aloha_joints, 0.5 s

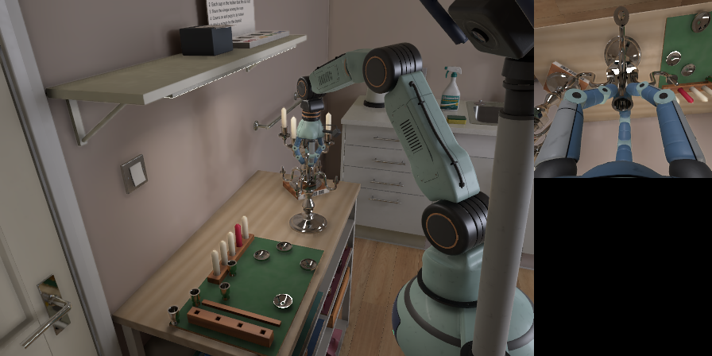R joints 39 27 82 5 65 -95, 435 -344 255, 3 0 -100, 59 81 2, 21, tips 0 -17 145, 14 6 146, -18 14 146. Torso joints 309. Base. Camera 82 816 775, 37 -82 -43, -92 -39 -4
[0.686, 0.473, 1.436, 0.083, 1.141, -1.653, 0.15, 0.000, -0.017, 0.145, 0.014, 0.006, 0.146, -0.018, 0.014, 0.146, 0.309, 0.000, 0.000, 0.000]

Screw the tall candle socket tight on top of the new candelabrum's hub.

[0.689, 0.472, 1.435, 0.081, 1.137, -0.551, 0.04, 0.000, -0.008, 0.141, -0.003, 0.000, 0.136, -0.004, 0.000, 0.137, 0.310, 0.000, 0.000, 0.000]
